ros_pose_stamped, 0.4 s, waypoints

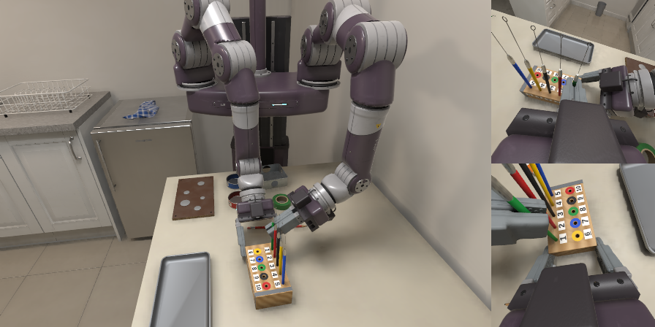R 432 25 28, 70 17 -69, 24 -97 0, 80. L 445 55 108, 31 -81 -50, -93 -35 0, 5. Camera 918 47 573, -86 -9 -51, -8 100 -3
right_pose: {position: {x: 0.4317, y: 0.0250, z: 0.0279}, orientation: {x: -0.913, y: -0.109, z: -0.391, w: 0.048}}
right_gripper: {position: 0.0797}
left_pose: {position: {x: 0.4454, y: 0.0553, z: 0.1076}, orientation: {x: 0.712, y: -0.491, z: 0.413, w: 0.285}}
left_gripper: {position: 0.0046}

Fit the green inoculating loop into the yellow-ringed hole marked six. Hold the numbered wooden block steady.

right_pose: {position: {x: 0.4322, y: 0.0250, z: 0.0278}, orientation: {x: -0.913, y: -0.109, z: -0.391, w: 0.048}}
right_gripper: {position: 0.0700}
left_pose: {position: {x: 0.4454, y: 0.0554, z: 0.1176}, orientation: {x: 0.709, y: -0.497, z: 0.413, w: 0.283}}
left_gripper: {position: 0.0003}
